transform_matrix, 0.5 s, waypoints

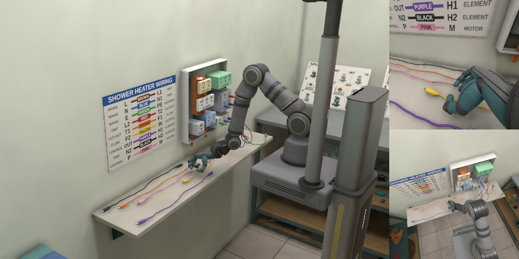R 463 169 32, 0 68 -73, 100 0 0, 12, tips 14 22 91, 14 57 91, 6 37 63. Base. Camera -510 1363 835, 59 -72 -37, -77 -63 1
matrix: 0.003 1.000 0.004 0.463 0.730 -0.005 0.683 0.169 0.683 0.000 -0.730 0.032; gripper: 0.012; thumb: 0.014 0.022 0.091; index: 0.014 0.057 0.091; middle: 0.006 0.037 0.063
base: 0.000 0.000 0.000

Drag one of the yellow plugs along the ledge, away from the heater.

matrix: 0.041 0.998 0.037 0.465 0.729 -0.055 0.682 0.224 0.683 -0.001 -0.730 0.006; gripper: 0.013; thumb: 0.015 0.022 0.090; index: 0.014 0.057 0.092
